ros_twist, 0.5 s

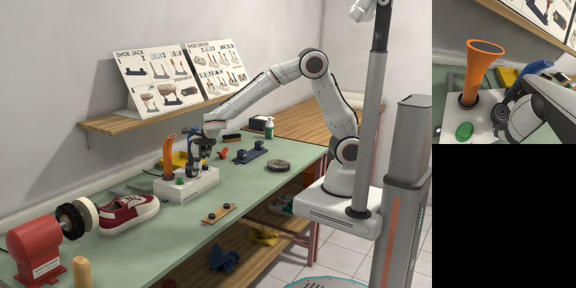R 621 270 103, 13 12 -98, 80 -60 4, 31, tips 22 29 176, 21 99 178, 9 64 89, -14 61 80, -31 59 72. Base. Camera -459 1454 762, 59 -74 -32, -78 -63 0

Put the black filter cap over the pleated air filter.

twist: {linear: {x: 0.000, y: 0.001, z: -0.012}, angular: {x: 0.00, y: 0.00, z: -0.13}}
gripper: {position: 0.016}
thumb: {thumb_x: 0.000, thumb_y: 0.003, thumb_z: 0.000}
index: {index_x: 0.001, index_y: -0.004, index_z: -0.001}
middle: {middle_x: 0.000, middle_y: 0.000, middle_z: 0.000}
ring: {ring_x: 0.000, ring_y: 0.000, ring_z: 0.000}
little: {little_x: 0.000, little_y: 0.000, little_z: 0.000}
cmd_vel: {linear: {x: 0.000, y: 0.000}, angular: {z: 0.000}}
